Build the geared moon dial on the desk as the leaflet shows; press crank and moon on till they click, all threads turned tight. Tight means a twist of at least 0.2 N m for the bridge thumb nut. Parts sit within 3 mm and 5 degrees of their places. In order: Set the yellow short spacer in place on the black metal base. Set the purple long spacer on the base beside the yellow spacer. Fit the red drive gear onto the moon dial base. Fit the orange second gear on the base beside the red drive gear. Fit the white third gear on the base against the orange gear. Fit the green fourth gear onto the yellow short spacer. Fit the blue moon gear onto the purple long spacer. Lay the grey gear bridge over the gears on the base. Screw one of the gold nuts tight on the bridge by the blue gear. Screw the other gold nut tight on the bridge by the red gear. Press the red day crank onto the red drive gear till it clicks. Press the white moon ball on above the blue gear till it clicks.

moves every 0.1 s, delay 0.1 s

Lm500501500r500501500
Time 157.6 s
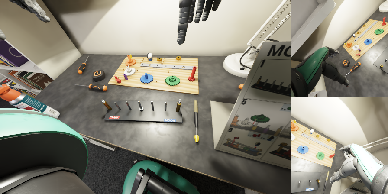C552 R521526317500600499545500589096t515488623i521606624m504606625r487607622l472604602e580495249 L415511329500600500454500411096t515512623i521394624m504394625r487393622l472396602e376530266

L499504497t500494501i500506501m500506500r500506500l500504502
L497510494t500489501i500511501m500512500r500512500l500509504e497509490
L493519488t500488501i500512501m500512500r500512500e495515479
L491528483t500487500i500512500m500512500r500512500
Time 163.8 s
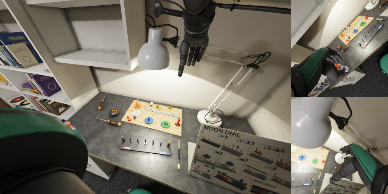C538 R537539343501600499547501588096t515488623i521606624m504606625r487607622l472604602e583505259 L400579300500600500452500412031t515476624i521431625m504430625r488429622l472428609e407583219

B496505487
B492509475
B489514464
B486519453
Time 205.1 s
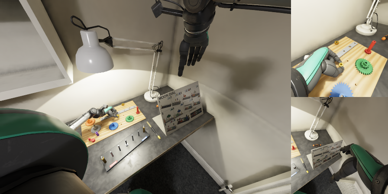C538 R537539343501600499547500588096t515488623i521606624m504606625r487607622l472604602e583505259 L437656388557582504508500400003t515467624i516441626m507456566r490458559l479459553e406589282

L500500500
hold
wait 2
L501503498504500502500
L503506496507500504500
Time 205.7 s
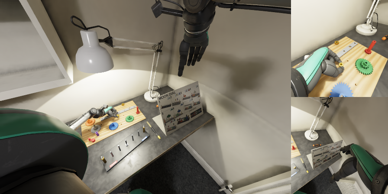C538 R537539343501600499547500588096t515488623i521606624m504606625r487607622l472604602e583505259 L437656388557582505508500400003t515466624i516441626m507456566r490458559l479459553e406589282

L503505496506500503500
hold
hold
hold
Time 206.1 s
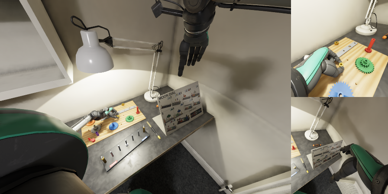C538 R537539343501600499547500588096t515488623i521606624m504606625r487607622l472604602e583505259 L438657387554584511508508401003t515466624i516441626m507456566r490458559l479459553e406590279

L500501500
L500503500499500500500
L501505500
L501505500
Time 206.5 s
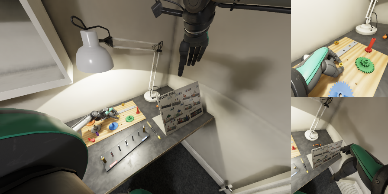C538 R537539343501600499547500588096t515488623i521606624m504606625r487607622l472604602e583505259 L438658387554584510508507401003t515466624i516441626m507456566r490458559l479459553e407591279

L501504500
L500503500
L499504499
L500499500t501491498i500508498m500500499
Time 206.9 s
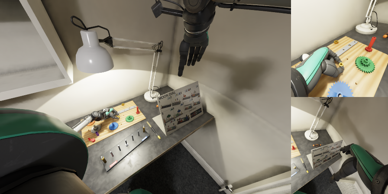C538 R537539343501600499547500588096t515488623i521606624m504606625r487607622l472604602e583505259 L438660387554583510508507401003t516466624i516441626m507456566r490458559l479459553e408591280

L500498500i501508498r500500499
Lt500492498m500500498l500499499
hold
hold
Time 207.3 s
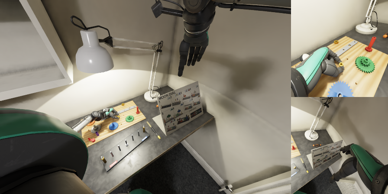C538 R537539343501600499547500588096t515488623i521606624m504606625r487607622l472604602e583505259 L438659387554584510508507401002t516466624i516440626m507456565r490458558l479459552e408591280

hold
Lt500496499i500505499
Lt500499500i500501500
Lt500501500i500499500
L500500499t500502500i500499500
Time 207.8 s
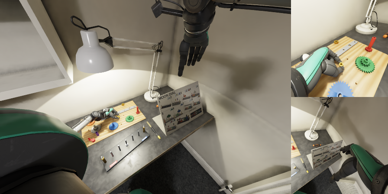C538 R537539343501600499547500588096t515488623i521606624m504606625r487607622l472604602e583505259 L438659387554584510508507401003t516466624i516440626m507456564r490458558l478458552e408591280

Lt500502500i500498500
Lt500503500i500497500
Lt500507500i500492499m500500502r500500502l500501502
Lt500506500m500500504r500500504l500502503
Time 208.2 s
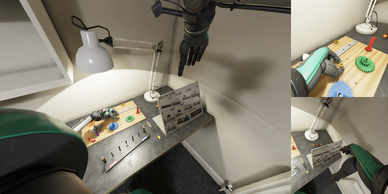C538 R537539343501600499547500588096t515488623i521606624m504606625r487607622l472604602e583505259 L438659387554584510508507401006t516468624i516438626m507456564r490458558l478458552e408591280

Li499496499r500501504l500501502
Lm499500506r499500503l501502503
Lm499500506l501502503
Lr500500502
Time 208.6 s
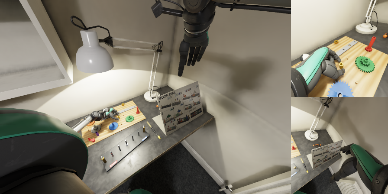C538 R537539343501600499547500588096t515488623i521606624m504606625r487607622l472604602e583505259 L438659387554584510508507401016t515474624i515431625m507456568r490458562l478460555e408591280

L499498500r500500502l500500502
L497496500m500500502
L495492499m500500501r500501501
L493489498r500501501l500499501
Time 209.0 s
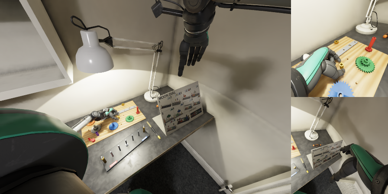C538 R537539343501600499547500588096t515488623i521606624m504606625r487607622l472604602e583505259 L438659387554584510508507401016t515475624i515431625m506456573r490458564l479462558e407591279

L492487498
L491487499r500501501
L493489500
hold
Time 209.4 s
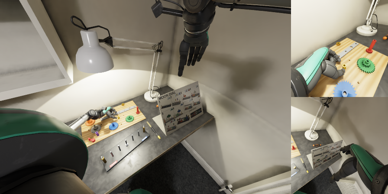C538 R537539343501600499547500588096t515488623i521606624m504606625r487607622l472604602e583505259 L435654386554584510508507401016t515475624i515431625m506456574r490459565l478461559e404588278

hold
hold
L500491500500501501500t500501500i500499500
L500482500500502503500
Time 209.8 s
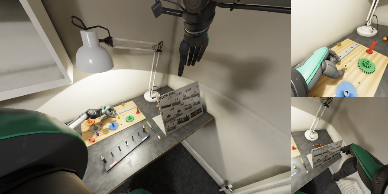C538 R537539343501600499547500588096t515488623i521606624m504606625r487607622l472604602e583505259 L434653386554584510508507401016t515475624i515431625m506456574r490460566l478461559e403588278

L500473501499504508500
L502469501498506511500
L503468501497507513500t500501500
L503472501498506513500
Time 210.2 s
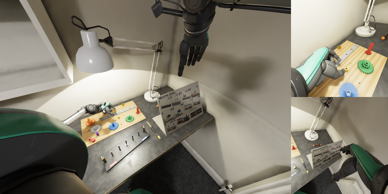C538 R537539343501600499547500588096t515488623i521606624m504606625r487607622l472604602e583505259 L434643386546589506502506400017t515476624i515430625m506456574r490460566l478461559e397580279

L505478501498505511500
L508485502499504509500
L511494502499503507500
L512503502499502507500
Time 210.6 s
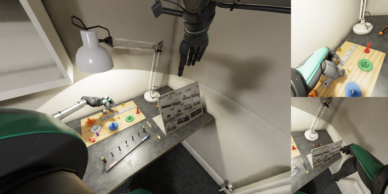C538 R537539343501600499547500588096t515488623i521606624m504606625r487607622l472604602e583505259 L435635387531595501494503400018t515476624i515430625m506456574r490460566l478461559e393572283

L510514502499502509500
L507522501499502511500
L504527500500501510500
L503527500500501508500
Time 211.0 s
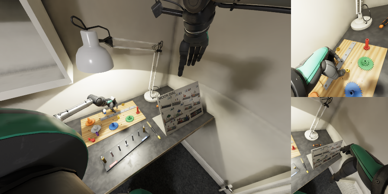C538 R537539343501600499547500588096t515488623i521606624m504606625r487607622l472604602e583505259 L438639387519598499491501400018t515476624i515430625m506456574r490460566l478461559e396574287

L502520500500501505500
L501511499
L500505499
hold
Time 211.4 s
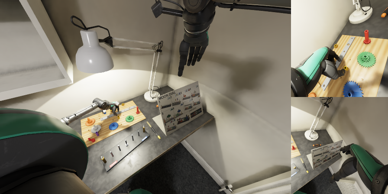C538 R537539343501600499547500588096t515488623i521606624m504606625r487607622l472604602e583505259 L439648387511599499490500400018t515476624i515430625m506456574r490460566l478461559e399578288

hold
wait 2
L500506500
L500513499
L501519499
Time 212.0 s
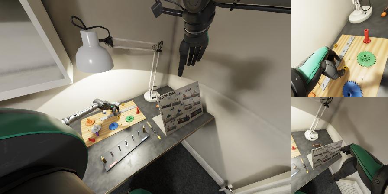C538 R537539343501600499547500588096t515488623i521606624m504606625r487607622l472604602e583505259 L439649387511599499490500400018t515476624i515430625m506456574r490460566l478461559e400579288

L501520499500500501500t500497500i500502500
L500518499t500495500i500505500
L500513500t500495500
Lt500495500i500505500
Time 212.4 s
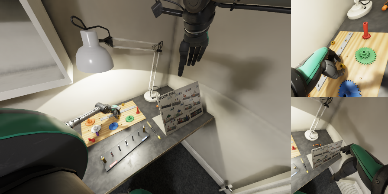C538 R537539343501600499547500588096t515488623i521606624m504606625r487607622l472604602e583505259 L439657387511599499490500400015t515474624i515432625m506456574r490460566l478461559e403582288

L500502499t500496500i500505500
Lt500496500i500505500
Lt499496500i500505500
Lt500496500i501505500
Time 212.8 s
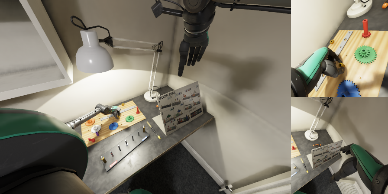C538 R537539343501600499547500588096t515488623i521606624m504606625r487607622l472604602e583505259 L439659387510599499490500400006t515468624i515438626m506456574r490460566l478461559e404583288

Lt500499500i500502500
Lt501495498i501506498m500500499
Lt501490496i501510496m500500497r500500497l501500497
Lt502487495i502512495
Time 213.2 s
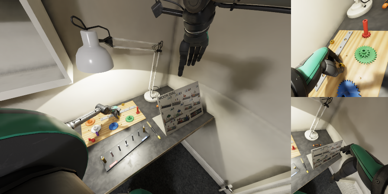C538 R537539343501600499547500588096t515488623i521606624m504606625r487607622l472604602e583505259 L439659387510599499490500400004t515467625i516440626m506456574r490460566l478461559e404583288

Li502511496m500500497r500500497
L501499500m500500497r500500497l501499498
L500494500m500500497l501499498
L500487500t501488497m500500497r500500497l500500498
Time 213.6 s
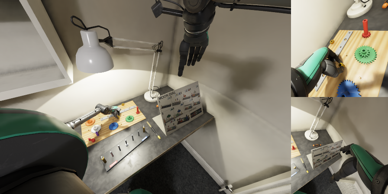C538 R537539343501600499547500588096t515488623i521606624m504606625r487607622l472604602e583505259 L439659387510599499490500400002t515466624i516441625m506456570r490460562l479460556e404583288

L500479500i502512496m500500497r500499497l500500498
L501473498e487485500
L503465495m500500497r500499497l500499498
L507460489
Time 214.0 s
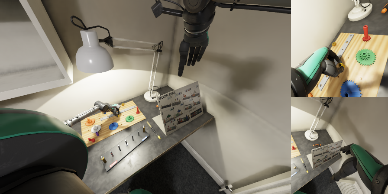C538 R537539343501600499547500588096t515488623i521606624m504606625r487607622l472604602e583505259 L439651387510599499490500400002t515466624i516441625m506456567r490459559l479460553e400579287

L514461480500498499500t502488496m500500497r500499498l500499498
L520467472500495499500
L526478464499491500500
L530486460499488500500m500499499r499498499
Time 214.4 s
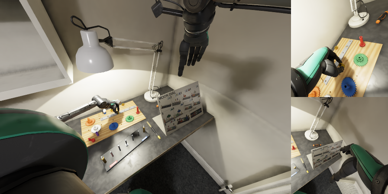C538 R537539343501600499547501588096t515488623i521606624m504606625r487607622l472604602e583505259 L445636379511599500493501400002t515466624i516441625m506456563r490458556l478459551e393572283

L532493457499485500500
L532496457499485500500
L530497461500488500500
L526497466500492500500
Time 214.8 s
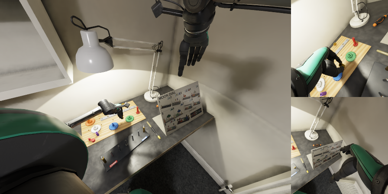C538 R537539343501600499547501588096t515488623i521606624m504606625r487607622l472604602e583505259 L457632362511599502512500401003t515466624i516441625m506455562r490457556l478459551e394579276

L521499472e506509495
L519501476499498500500e504507496
L519504473e505508494
L521505469e506510491
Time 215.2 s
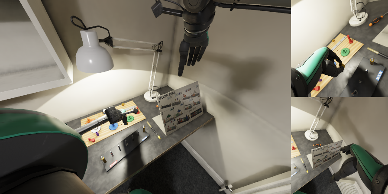C538 R537539343501600499547500588096t515488623i521606624m504606625r487607622l472604602e583505259 L465631351511599503520501402003t515466624i516441625m506455562r490457556l478459551e397583272

L519509471e506509491
L515511478
L509510488
L504507495
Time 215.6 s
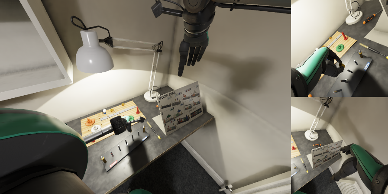C538 R537539343501600499547500588096t515488623i521606624m504606625r487607622l472604602e583505259 L473635339511599503520501402003t515466624i516441625m506455562r490457556l478459551e399587269

hold
hold
hold
hold
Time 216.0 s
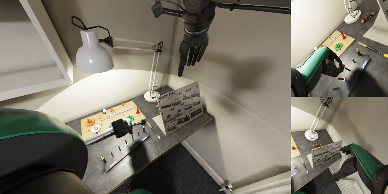C538 R537539343501600499547500588096t515488623i521606624m504606625r487607622l472604602e583505259 L474637338511599502520500402003t515466624i516441625m506455562r490457556l478459551e400588268

hold
L500501500
L500502499
L501504498501500500500t503488496
L501504498
L501504498501500501500
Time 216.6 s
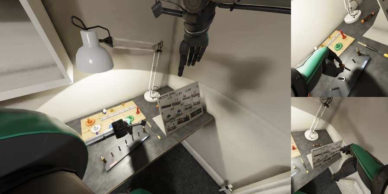C538 R537539343501600499547500588096t515488623i521606624m504606625r487607622l472604602e583505259 L474638337511599503520501402003t516466624i516441625m506455562r490457556l478459551e400588268

L501504497501500501500
L501504498502500501500
L501504498
L500504498
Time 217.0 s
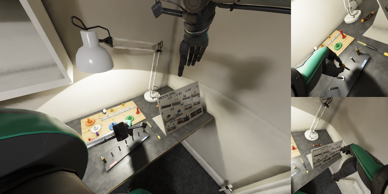C538 R537539343501600499547500588096t515488623i521606624m504606625r487607622l472604602e583505259 L475639337510599504520502402003t517466624i516441625m506455562r490457556l478459551e401589267

L500504499
L500504500
L500504500
L500504499
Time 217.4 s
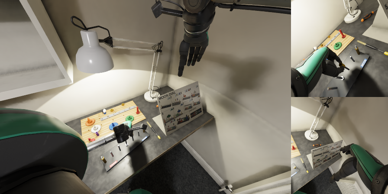C538 R537539343501600499547500588096t515488623i521606624m504606625r487607622l472604602e583505259 L475641337510599505520503402003t517466624i516441625m506455562r490457556l478459551e401590266

L500504499
L500503500
hold
hold
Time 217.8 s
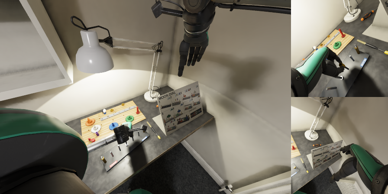C538 R537539343501600499547500588096t515488623i521606624m504606625r487607622l472604602e583505259 L475643336509599505520503402003t517466624i516441625m506455562r490457556l478459551e401590266

hold
L500505500
L500512499
L500519499
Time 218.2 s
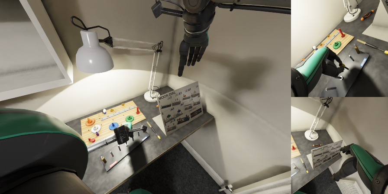C538 R537539343501600499547500588096t515488623i521606624m504606625r487607622l472604602e583505259 L475644337510599505520503402003t517466624i516441625m506455562r490457556l478459551e401590266

L500522499
L501523500e505505499
L501521500t501489497e504504500
L501517499
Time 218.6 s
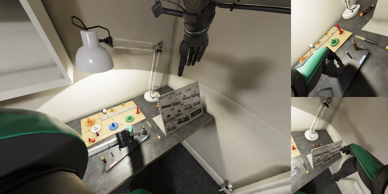C538 R537539343501600499547500588096t515488623i521606624m504606625r487607622l472604602e583505259 L475653337509599505520503402003t517465624i516441625m506455562r490457556l478459551e403592264

L500511499
L500505499
hold
hold
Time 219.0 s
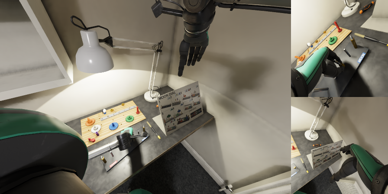C538 R537539343501600499547500588096t515488623i521606624m504606625r487607622l472604602e583505259 L475657336510599505520503402003t516466624i516440626m506455562r490457556l478459551e404593264

Lt501494498i501506498
Lt500501500i500501500
Li500499500
L500498500t500502500i500499500
L500492500t500502500i500499500
L500484500t500503500i500498500
L498472501500499501500t500507500i499493499m500501504r500502504l500500502
